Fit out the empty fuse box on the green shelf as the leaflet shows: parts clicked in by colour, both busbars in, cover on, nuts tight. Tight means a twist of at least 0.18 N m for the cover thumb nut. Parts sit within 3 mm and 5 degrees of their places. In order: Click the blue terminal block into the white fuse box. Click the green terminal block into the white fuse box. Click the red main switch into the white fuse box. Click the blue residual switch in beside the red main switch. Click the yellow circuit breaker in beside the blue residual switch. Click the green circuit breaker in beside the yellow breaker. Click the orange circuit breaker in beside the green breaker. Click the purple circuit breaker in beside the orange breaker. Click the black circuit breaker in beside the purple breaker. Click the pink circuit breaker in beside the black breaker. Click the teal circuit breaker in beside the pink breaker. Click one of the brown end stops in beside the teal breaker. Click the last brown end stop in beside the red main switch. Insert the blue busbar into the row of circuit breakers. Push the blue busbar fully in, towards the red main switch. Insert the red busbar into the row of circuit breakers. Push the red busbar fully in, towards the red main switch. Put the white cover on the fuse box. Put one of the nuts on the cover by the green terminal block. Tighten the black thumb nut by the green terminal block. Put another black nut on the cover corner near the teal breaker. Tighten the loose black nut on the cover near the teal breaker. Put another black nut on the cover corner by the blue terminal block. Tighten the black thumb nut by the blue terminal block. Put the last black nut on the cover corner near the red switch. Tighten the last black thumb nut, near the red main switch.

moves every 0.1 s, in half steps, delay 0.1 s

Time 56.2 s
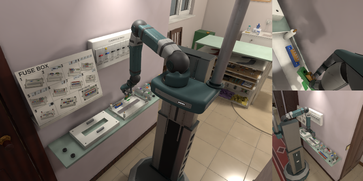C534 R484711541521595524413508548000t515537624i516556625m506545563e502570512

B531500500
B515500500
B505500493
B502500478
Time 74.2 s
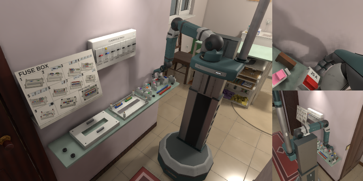C534 R555720630499600502441498581056t515511624i521582626m504583625e581581600

R501504494
R500506490
R500504492
R499502496
hold
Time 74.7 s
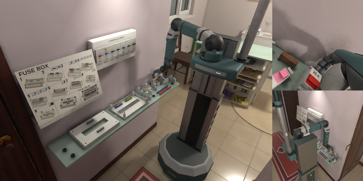C534 R555721628499600502441498581056t515511624i521582626m504583625e580581600

hold
Rt500505500i500495500m500495500
hold
Rt500505500i500495500m500495500
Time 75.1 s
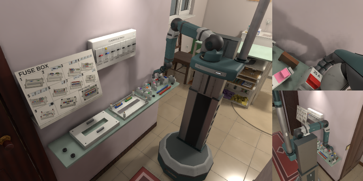C534 R555721628499600502441498581052t515513624i521580626m504580625e580581600

Rt500504500i500495500m500495500
Rt500504500i500495500m500495500
Rt500504500i500494500m500495500
Ri500497499m500499499
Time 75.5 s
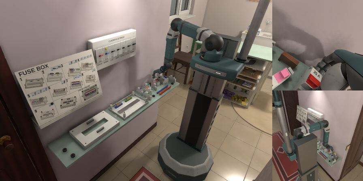C534 R555721628499600502441498581042t515517625i521574626m504574626e580581600

Rt501514497i500492498m500496498
Rt502524495i500486497m500493498
Rt502526493i500484496m500492498
R500498500t502526493i500482496m500490498
hold
hold
Rt501526493
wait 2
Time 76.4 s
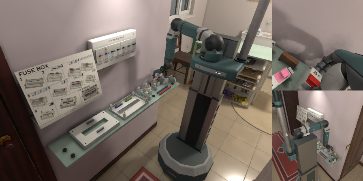C534 R555721628499600502441498581039t516519624i522573625m504573625e580581600

R500496500
R500484500
R498466498500498500500
R496448487502496500500
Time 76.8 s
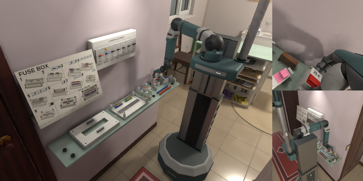C534 R555720628499600502441498581039t515519624i522573625m504574625e581580600

R495436475500494500500
R491428464500492500500
R488424457500490500500
R488428457500490498500
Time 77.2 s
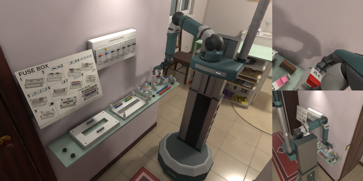C534 R554708624499600502438497579039t515519624i522573625m504574625e580568596

R489438461500490498500
R493462474
hold
Rt503526493i499482495
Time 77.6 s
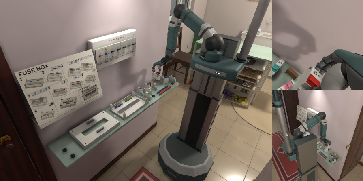C534 R552695616499600503433497574039t515519624i522573625m504574625e580555589

hold
R498498500
B504500500
B513500500
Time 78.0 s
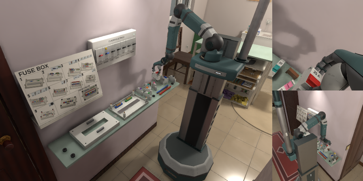C534 R552695616500600503433498574039t516519624i521573625m504573625e580555589

R498498498500500500500 B523500500
B531500499
B539500499
B547500499
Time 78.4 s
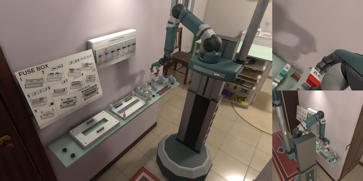C534 R546695609499600503433498574039t516519624i521573625m504573625e575555582

R500500500 B554500499
B560500499
B565500499
B568500499
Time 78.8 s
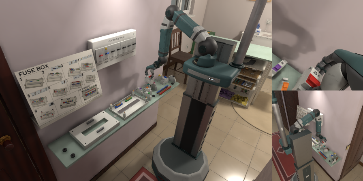C534 R532695593499600503433498574039t516519624i521573625m504573625e560555566

B571500499
B572500499
B573500500
B571500500
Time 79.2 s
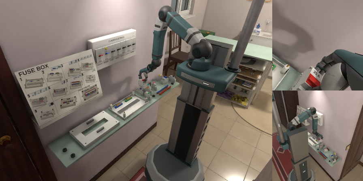C534 R516695574499600502433498574039t516519624i521573625m504573625e540556544

B567500499
B562500499
B559500499
B554500500
